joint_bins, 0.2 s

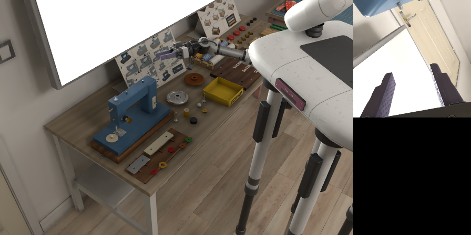R joints 39 73 -80 103 -36 33 134, 727 326 347, -3 100 -1, -94 -2 33, 50. Torso joints 636. Base. Camera -644 831 1266, 69 -29 -66, -39 -92 0

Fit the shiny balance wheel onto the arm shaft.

128 144 127 116 125 151 125 116 128 128 128 128
